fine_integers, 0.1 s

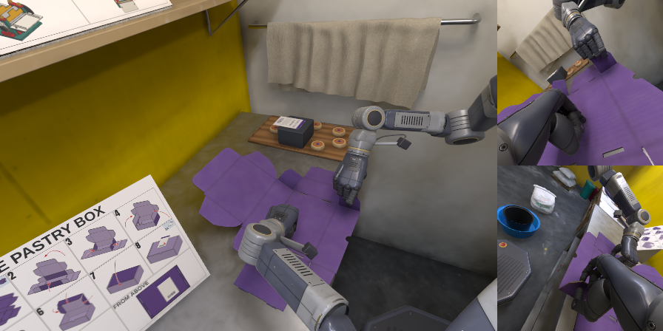R 369 -110 45, 0 0 -100, 7 100 0, 4, tips 17 33 105, 18 60 105, 6 44 67, -10 41 60, -22 41 54. L 496 36 13, 3 -33 -94, -7 94 -34, 0, tips 21 -44 80, 17 -51 125, 6 -43 75, -10 -40 66, -23 -38 60. Base. Camera 295 493 640, 45 -65 -61, -87 -49 -12
36896,-10987,4490,1140,31367,37,440,1716,3269,10478,1838,6028,10541,648,4390,6678,-951,4111,6019,-2151,4055,5442,49605,3559,1300,-1120,30809,-5316,0,2098,-4385,8042,1668,-5091,12534,599,-4344,7467,-1008,-4041,6647,-2256,-3841,5984,0,0,0

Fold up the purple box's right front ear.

36932,-12075,4615,1122,31416,1,0,1822,3819,10276,1939,5474,10393,645,4376,6766,-954,4125,6006,-2132,4058,5456,49606,3568,-480,-1119,30894,-4890,0,2130,-4465,7985,1565,-5599,12636,597,-4343,7458,-988,-4000,6688,-2196,-3872,6028,9,-10,-3
